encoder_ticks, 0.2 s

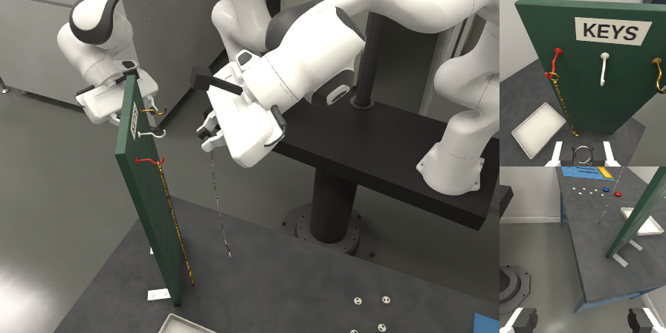R joints -17 -2 -2 131 60 76 41, 555 -367 208, 17 83 -53, 98 -9 16, 80. L joints 7 12 26 100 19 14 -28, 704 -19 415, 63 -55 -55, -67 -74 -2, 15. Camera 1087 317 877, -57 -38 -73, -52 85 -4
1849,2025,2030,3540,2731,2911,2520,80,2127,2181,2345,3182,2260,2213,1725,15

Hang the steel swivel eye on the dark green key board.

1849,2026,2030,3540,2732,2910,2520,80,2132,2191,2356,3157,2271,2196,1720,10
